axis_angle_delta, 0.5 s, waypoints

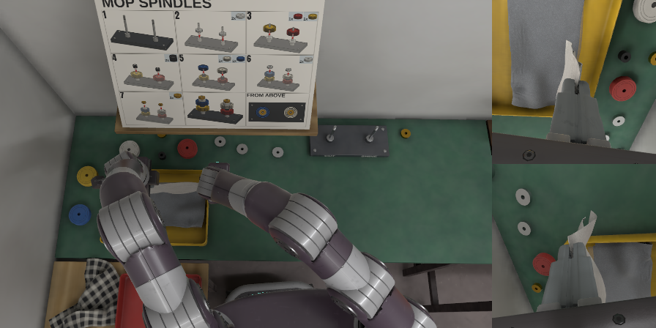R 439 143 174, 30 -4 -95, -95 8 -30, 2. L 453 336 174, 16 -2 -99, 98 -8 16, 2. Base. Camera 105 100 1287, 32 -2 -95, -7 -100 -1

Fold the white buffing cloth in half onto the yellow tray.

right position: 2.6 6.3 -0.4; rotation: -0.03 -1.00 0.02 5.2; gripper: 0.4
left position: 2.5 6.3 -0.5; rotation: -0.05 -1.00 -0.01 4.2; gripper: 0.4
base: 0.0 0.0 0.0
